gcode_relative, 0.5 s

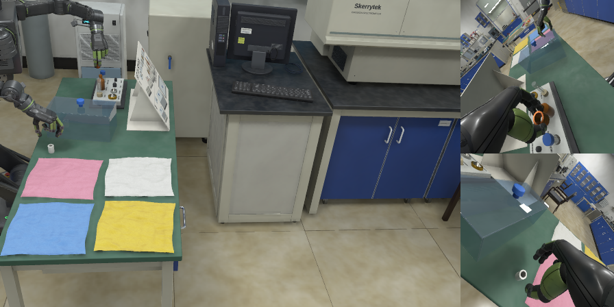R 177 -482 890, -1 0 -100, 99 -11 0, 50, tips 15 14 124, 24 79 125, 6 79 125, -10 40 66, -22 39 59. L 432 44 956, 0 1 -100, 1 100 1, 21, tips 15 -28 125, 24 -63 125, 5 -64 126, -10 -43 56, -22 -41 51. Base. Camera 217 -2219 1918, 33 77 -55, 94 -34 9

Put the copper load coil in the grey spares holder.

T1 G91 G1 X0.4 Y-0.3 Z-0.2 A0.0 B0.0 C0.0 S49.7
T2 G91 G1 X62.8 Y-28.8 Z-16.8 A0.0 B0.0 C-3.0 S5.8
